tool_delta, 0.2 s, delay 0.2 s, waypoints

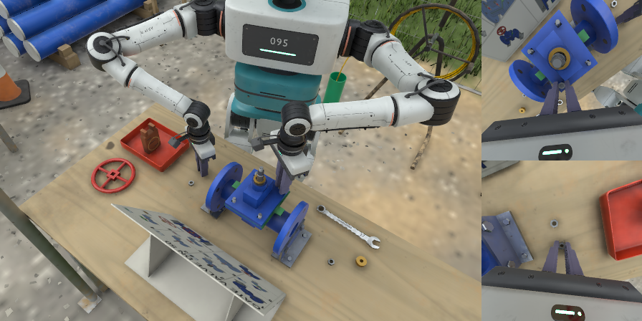R -105 948 719, 0 100 0, -47 0 88, 16. L 135 794 551, 0 100 0, -37 0 93, 16. Base. Camera 962, 2 78 63, 100 -3 0

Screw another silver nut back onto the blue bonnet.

R507498455500500468484 L497499493500500455507 B499500500
